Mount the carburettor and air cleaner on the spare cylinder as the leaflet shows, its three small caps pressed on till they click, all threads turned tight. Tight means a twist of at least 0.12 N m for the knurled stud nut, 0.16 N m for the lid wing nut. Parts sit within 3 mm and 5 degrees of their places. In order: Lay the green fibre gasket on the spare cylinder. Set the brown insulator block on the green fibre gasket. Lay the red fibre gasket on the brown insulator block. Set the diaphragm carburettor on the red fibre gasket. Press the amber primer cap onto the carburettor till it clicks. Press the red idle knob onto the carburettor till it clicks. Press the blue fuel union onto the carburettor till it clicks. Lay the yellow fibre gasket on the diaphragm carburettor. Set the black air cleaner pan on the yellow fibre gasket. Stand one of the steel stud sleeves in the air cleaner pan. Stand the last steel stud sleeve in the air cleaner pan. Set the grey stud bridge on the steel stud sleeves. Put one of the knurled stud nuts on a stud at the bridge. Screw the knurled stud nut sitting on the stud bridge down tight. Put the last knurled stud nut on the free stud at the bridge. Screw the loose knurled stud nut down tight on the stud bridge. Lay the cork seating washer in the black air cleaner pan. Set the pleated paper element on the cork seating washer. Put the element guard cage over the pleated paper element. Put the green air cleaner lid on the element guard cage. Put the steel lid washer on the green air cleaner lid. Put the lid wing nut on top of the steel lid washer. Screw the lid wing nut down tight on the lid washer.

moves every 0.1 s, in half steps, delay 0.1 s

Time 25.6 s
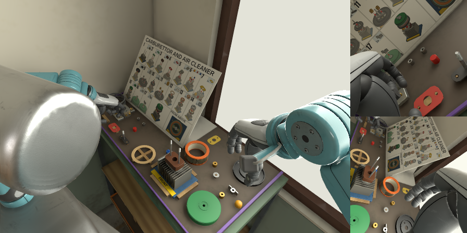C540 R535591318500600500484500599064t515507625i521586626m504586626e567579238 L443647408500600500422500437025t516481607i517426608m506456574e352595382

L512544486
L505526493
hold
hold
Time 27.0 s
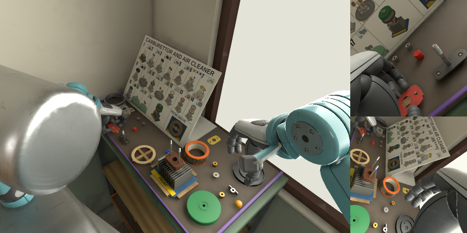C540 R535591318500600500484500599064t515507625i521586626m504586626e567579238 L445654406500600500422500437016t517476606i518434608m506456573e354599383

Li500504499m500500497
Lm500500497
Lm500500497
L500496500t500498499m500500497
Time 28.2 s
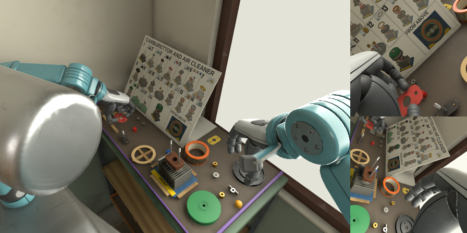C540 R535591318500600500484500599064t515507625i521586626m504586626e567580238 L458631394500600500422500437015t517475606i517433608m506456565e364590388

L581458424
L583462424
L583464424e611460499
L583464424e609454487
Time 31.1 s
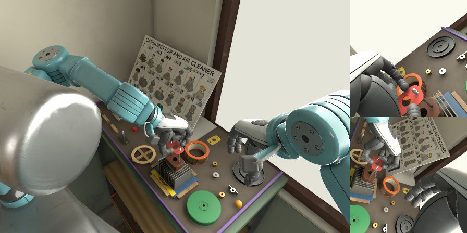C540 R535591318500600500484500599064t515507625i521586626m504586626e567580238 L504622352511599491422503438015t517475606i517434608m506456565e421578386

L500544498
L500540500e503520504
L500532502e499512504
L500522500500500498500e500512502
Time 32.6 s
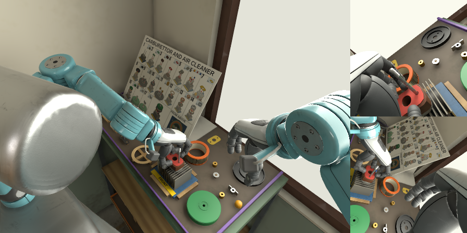C540 R535591318500600500484500599064t515507625i521586626m504586626e567580238 L504634352512599491422503438018t517477606i517431608m506457565e422584387

Lt499505500m500500505
Lm500500506
Lt500501500i500499499m500500506
L500496500t500499500m500500504
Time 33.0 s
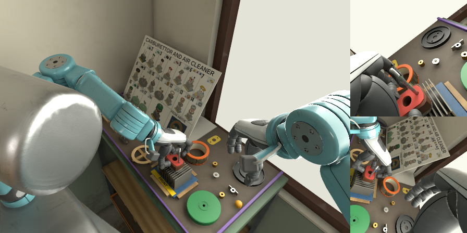C540 R535591318500600500484500599064t515507625i521586626m504586626e567580238 L504634352512599491422503438026t516482606i516425608m506457570e422584387

L500478500m500500503
L500458500
L500440500
L500430500
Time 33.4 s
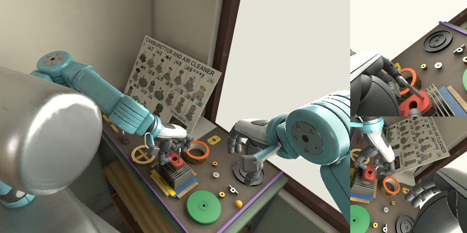C540 R535591318500600500484500599064t515507625i521586626m504586626e567580238 L504627352512599491422503438025t516481606i517426607m506457574e421581387

L500434500
L500446500e495470493
L500470500e495478495
L500490500
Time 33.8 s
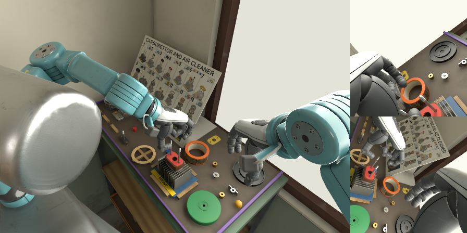C540 R535591318500600500484500599064t515507625i521586626m504586626e567579238 L504614352512599491422504438025t516481606i517426607m506457574e420574385

hold
hold
hold
Lt501502504i500497506m500500504
Lt502509513i501487515m499498521
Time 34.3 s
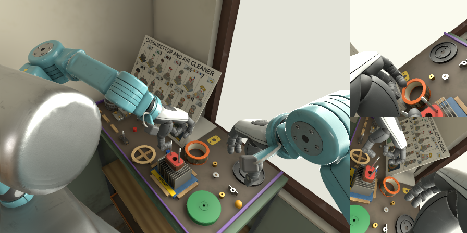C540 R535591318500600500484500599064t515507625i521586626m504586626e567579238 L504614352512599491422503438025t516481606i517426607m506457574e420573385

Lt501520517i503476517m498478542
Lt497527512i505475510m500445545
Lt498522505i505486503m501446530
Lt500512500i505495500m502458509
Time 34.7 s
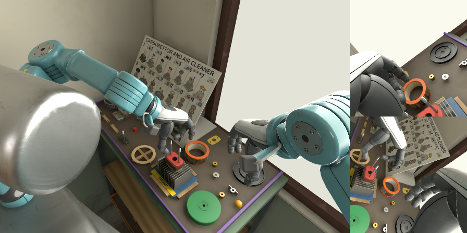C540 R535591318500600500484500599064t515507625i521586626m504586626e567579238 L504614352512599491422503438065t517499623i519401625m504437616e420573385

Lt500505499i503497499m501481500
hold
hold
hold
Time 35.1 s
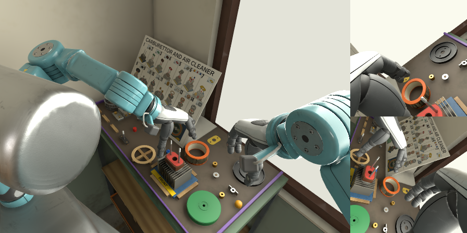C540 R535591318500600500484500599064t515507625i521586626m504586626e567579238 L504614352512599491422503438096t516512623i523397625m506395625e420573385

Lm500499500
L497500505t500493502i501500500m500503500
L485506523500500502500t500487502i501506500m500508500
L469512545t500485501i500509500m500512500
L452518570503500504500t500489500i500508499m500512500
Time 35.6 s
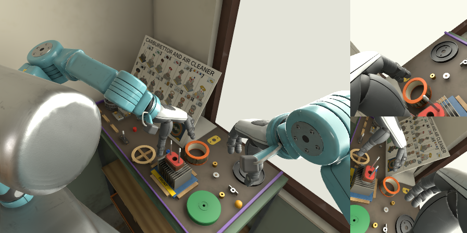C540 R535591318500600500484500599064t515507625i521586626m504586626e567579237 L503615354511599491422503438093t516507625i524400626m506397625e418574386

L443522588t499491499i500508499m500512500
L438526595503500504500t499489500i500510500m500512500e407528525
L436526595503500506500t500488500i500512500m500512500e409524516
L434524595503500506500t500495500i500510500m500510500e410526510
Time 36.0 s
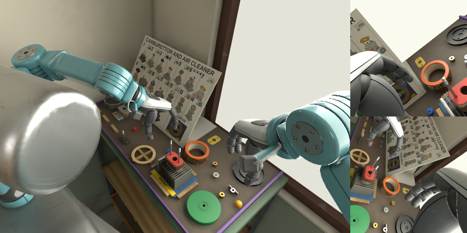C540 R535591318500600500484500599064t515507625i521586626m504586626e567580238 L491619371509599492422503438065t515492624i524412625m506413625e401580391

L434524597505500503500t500497500i500504500m500505500e413528504
L434526597505498503500t500498500i500503500m500503500e423526498
L436526597503498506500t500497500e428520493
L436526597503500506500t500499500
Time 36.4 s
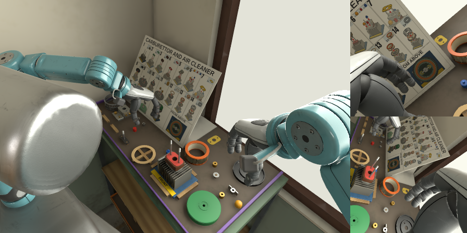C540 R535591318500600500484500599064t515507625i521586626m504586626e567580238 L477625392506600495422502438049t515486625i524421626m506422625e382585392

L436524595505500503500t500498500i500502500m500502500
L434526595505498503500t500499500i500501500m501500500
R500500500 L436526597505498503500i500500499m501500500
L438524593503500504500i500499500m500499500
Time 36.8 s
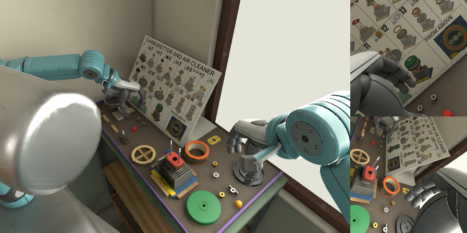C540 R535591318500600500484500599064t515507625i521586626m504586626e567580238 L462630413503600497422501437045t515484625i524423626m506423625e370590390

L441522586503500504500e476506492
L452518570505500503500
L466514552
L482508527
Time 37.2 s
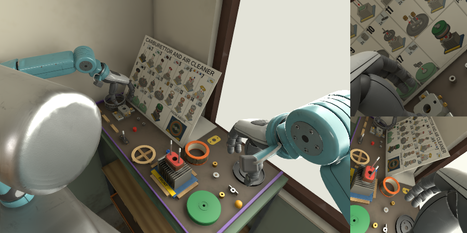C540 R535591318500600500484500599064t515507625i521586626m504586626e567579238 L450635431501600499422500437046t515483625i524422626m506422625e364592388

L493502509
hold
hold
L510524488500498502500
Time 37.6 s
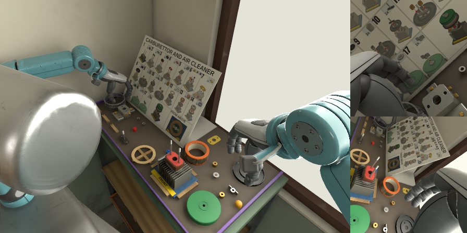C540 R535591318500600500484500599064t515507625i521586626m504586626e567580238 L447636435500600500422500438046t515483625i524422626m506422625e363593388

L519550479
L519554479
L510544488
L505526493
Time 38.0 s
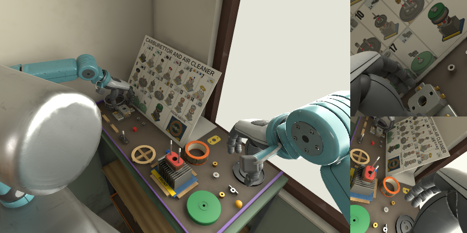C540 R535591318500600500484500599064t515507625i521586626m504586626e567580238 L450644432500600500423500437046t515483625i524422626m506422625e365596388

L502508498
hold
Lt500497500i500503500m500503500
Lt500495500i500505500m500505500
Lt500495500i500505500m500505500
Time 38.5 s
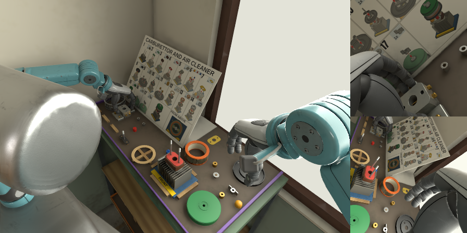C540 R535591318500600500484500599064t515507625i521586626m504586626e567579238 L451647431500600500422500437045t515483625i524423626m506423625e365597388

Lt500495500i500506500m500505500
Lt500495500i500506500m500505500
Lt500501500i500503500m500502500
Lt501491498i499505499m500504498
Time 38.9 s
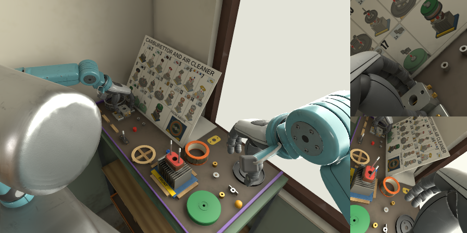C540 R535591318500600500484500599064t515507625i521586626m504586626e567579238 L451647431500600500422500437035t515479625i524429626m506429626e365597388

Lt501480495i499509498m500508497
Lt502472491i499512496m499512495
Lt502474492
Lt502473492i498514496m499513496
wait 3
Rt500498500i499503500m500495498
Rt500492500i498509500m500478490
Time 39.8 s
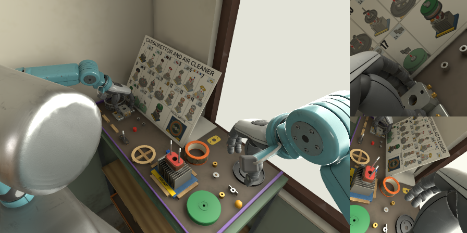C540 R535591318500600500484500599064t515507625i521586626m504586625e567580238 L451647431500600500422500437032t515477624i523430625m506430625e365597388

Rt500485500i496514500m501464472
Rt500483498i495515498m502465460
Ri496510498m501479461
Rm500492478
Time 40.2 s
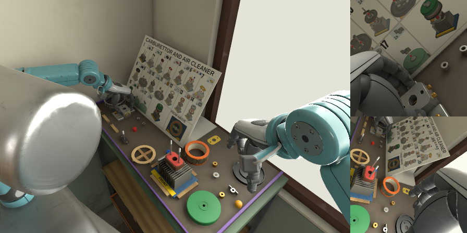C540 R535591318500600500484500599069t515491624i517602625m505548592e567580238 L451647431500600500422500437032t515477624i523430625m506430625e365597388

Ri499503499m501498494
Rm501500496
hold
hold
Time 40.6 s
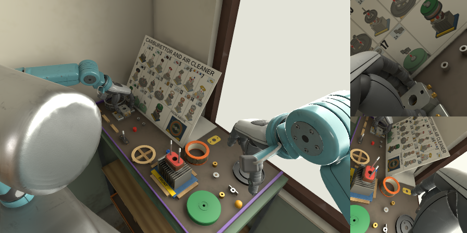C540 R535591318500600500484500599071t515488623i515606624m506544577e567580238 L451647431500600500422500437032t515477624i523430625m506430625e365597388

hold
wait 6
Rt500510502i500497501 L501472496
Rt500516502i500491502 L506444489
Rt500517501i500489501 L521428468
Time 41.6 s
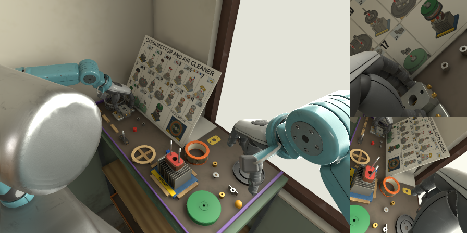C540 R535591318500600500484500599070t515490623i515605624m507544575e567580238 L451645431499600500422500437032t515477624i523430625m506430625e365596388

Rt500512500i500488500 L538424445e519464505
Rt500511500i500489500 L550428429e530458507
Rt500513500i500488500 L554440419
Rt500516500i500487500 L557450412
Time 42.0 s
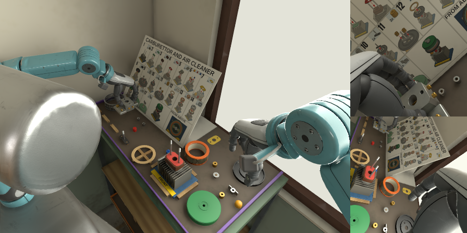C540 R535591318500600500484500599044t515508624i515590625m507544575e567580238 L458630420500600500422500437032t515477624i523430625m506430625e368589389

Ri500488500 L561454409
Rt500508500i500488500 L561460409
Rt500498500i500498500 L561462409498500500500e567462504
Rt501506499i501492499m500500498 L560462407e577456498
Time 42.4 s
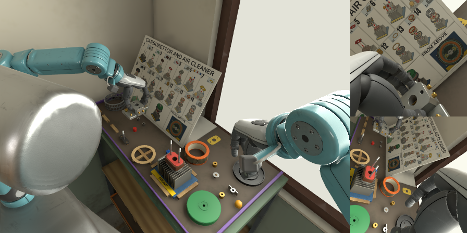C540 R535591318500600500484500599021t515523624i515575625m507544575e567580238 L471620401500600500423500437032t515477624i523430625m506430625e380583391

Rt500502500i500496500m499500500 L560462407e580458493
Rt500504499i500494499m500500499 L561462409e583462489
Rt501510498i501489498m500500498 L560460407e584460481
Rt500499500i499500500m500500501 L560464407e591458471
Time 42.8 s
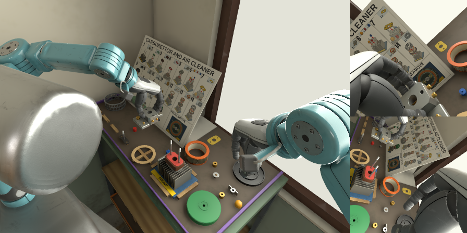C540 R535591318500600500484500599016t515526624i516569625m506544574e567579238 L484612382499600500423499437032t515477624i523430625m506430625e397574390

Rt500505499i500495499m500500499 L563468409e587456464
Rt499495501i499505501m500500502 L559476412e583464461
L552484421
L537502441
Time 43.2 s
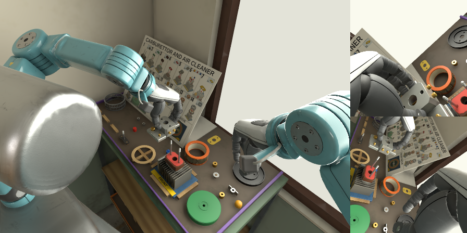C540 R535591318500600500484500599009t515530623i516564624m506544573e567580238 L498605362499600500423499437032t515477624i523430625m506430625e415566383

L523516466
L510514486
hold
hold
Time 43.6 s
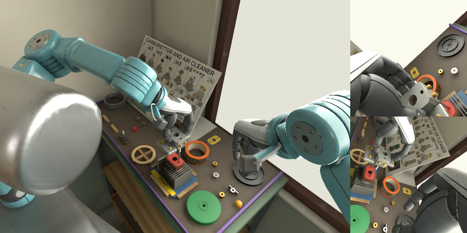C540 R535591318500600500484500599015t515526624i515568625m506544574e567580238 L503607353499600500423499437032t515477624i523430625m506430625e424565379

hold
L500502500500500502500
L500504498
L500506498500502502500
L500508500
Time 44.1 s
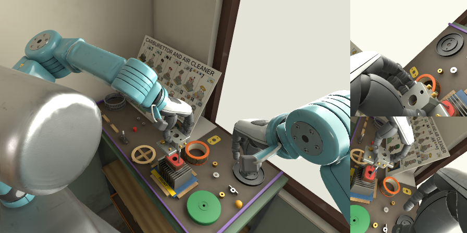C540 R535591318500600500484500599015t515526624i515568625m506544574e567580238 L503608353499600500423499437032t515477624i523430625m506430625e424565379

L500508500
L500508500
hold
hold
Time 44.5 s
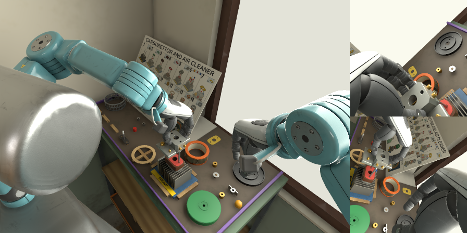C540 R535591318500600500484500599015t515526624i515568625m506544574e567580238 L503610353498600500422499437032t515477624i523430625m506430625e424566380

hold
L498510500
L498524500
L500534500
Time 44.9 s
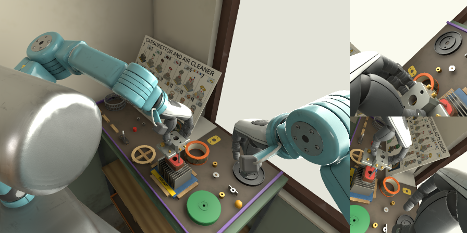C540 R535591318500600500484500599015t515526624i515568625m506544574e567580238 L503611353498600500422499437032t515477624i523430625m506430625e424566380

L500540500
L500542500500500498500
L500540500
L500530500
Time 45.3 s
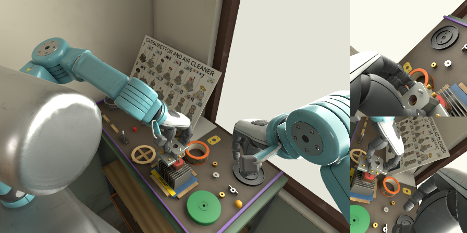C540 R535591318500600500484500599015t515526624i515568625m506544574e567580238 L503619353499600500422499437032t515477624i523430625m506430625e425571381

L500522500
hold
hold
hold
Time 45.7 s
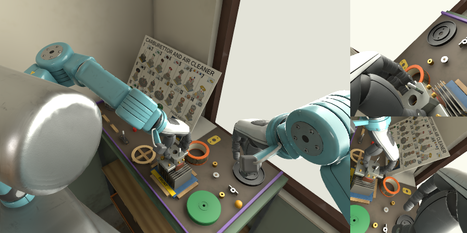C540 R535591318500600500484500599015t515526624i515568625m506544574e567580238 L503624353499600500422499437032t515477624i523430625m506430625e426574382

L500500500t501486497i500507499m500507498
Lt500499500i500501500m500501500
Lt500501500i500499500m500499500
Lt500501500i500498500m500498500
Lt500501500i500498500m500498500
